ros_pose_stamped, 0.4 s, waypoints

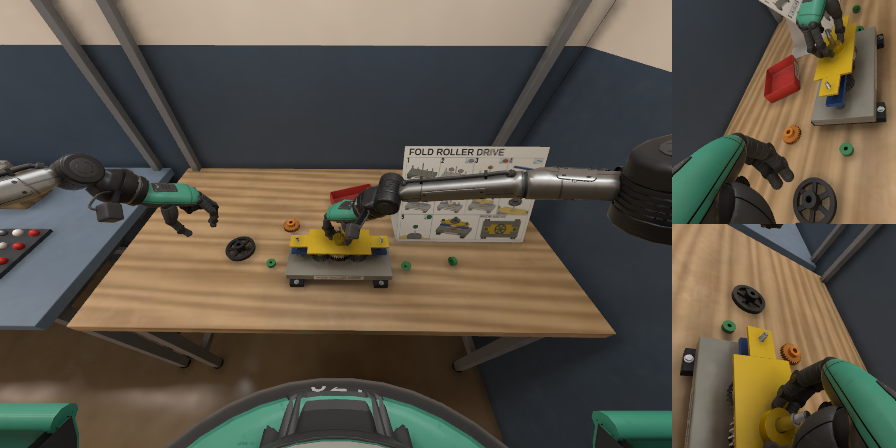R 464 -9 126, 0 -1 -100, 57 82 -1, 29, tips 15 24 124, 24 67 126, 6 68 125, -10 41 63, -21 40 57. L 447 332 193, 0 1 -100, -63 77 1, 40, tips 15 -19 125, 24 -74 125, 6 -75 126, -10 -40 66, -21 -39 60. Base. Head 0 47. Camera 90 0 604, 66 0 -75, 0 -100 0
right_pose: {position: {x: 0.4644, y: -0.0089, z: 0.1260}, orientation: {x: 0.299, y: 0.954, z: -0.003, w: 0.000}}
right_gripper: {position: 0.0285}
right_thumb: {thumb_x: 0.0152, thumb_y: 0.0243, thumb_z: 0.1244}
right_index: {index_x: 0.0241, index_y: 0.0674, index_z: 0.1256}
right_middle: {middle_x: 0.0059, middle_y: 0.0682, middle_z: 0.1253}
right_ring: {ring_x: -0.0100, ring_y: 0.0406, ring_z: 0.0627}
right_little: {little_x: -0.0210, little_y: 0.0395, little_z: 0.0565}
left_pose: {position: {x: 0.4472, y: 0.3315, z: 0.1927}, orientation: {x: -0.337, y: 0.942, z: 0.003, w: 0.001}}
left_gripper: {position: 0.0401}
left_thumb: {thumb_x: 0.0150, thumb_y: -0.0192, thumb_z: 0.1246}
left_index: {index_x: 0.0235, index_y: -0.0738, index_z: 0.1251}
left_middle: {middle_x: 0.0064, middle_y: -0.0747, middle_z: 0.1258}
left_ring: {ring_x: -0.0099, ring_y: -0.0403, ring_z: 0.0659}
left_little: {little_x: -0.0210, little_y: -0.0387, little_z: 0.0598}
base: {forward: 0.0000, left: 0.0000, turn_left: 0.000}
head: {pan: 0.001, tilt: 0.821}

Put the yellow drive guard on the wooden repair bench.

right_pose: {position: {x: 0.4647, y: -0.0089, z: 0.1378}, orientation: {x: 0.299, y: 0.954, z: -0.004, w: 0.000}}
right_gripper: {position: 0.0138}
right_thumb: {thumb_x: 0.0168, thumb_y: 0.0423, thumb_z: 0.1199}
right_index: {index_x: 0.0229, index_y: 0.0580, index_z: 0.1230}
right_middle: {middle_x: 0.0060, middle_y: 0.0605, middle_z: 0.1226}
right_ring: {ring_x: -0.0100, ring_y: 0.0407, ring_z: 0.0591}
right_little: {little_x: -0.0209, little_y: 0.0402, little_z: 0.0532}
left_pose: {position: {x: 0.4475, y: 0.3319, z: 0.1924}, orientation: {x: -0.337, y: 0.942, z: 0.003, w: 0.000}}
left_gripper: {position: 0.0403}
left_thumb: {thumb_x: 0.0147, thumb_y: -0.0192, thumb_z: 0.1246}
left_index: {index_x: 0.0235, index_y: -0.0739, index_z: 0.1251}
left_middle: {middle_x: 0.0064, middle_y: -0.0739, middle_z: 0.1258}
left_ring: {ring_x: -0.0099, ring_y: -0.0404, ring_z: 0.0658}
left_little: {little_x: -0.0207, little_y: -0.0386, little_z: 0.0598}
base: {forward: 0.0001, left: 0.0001, turn_left: 0.000}
head: {pan: 0.001, tilt: 0.819}
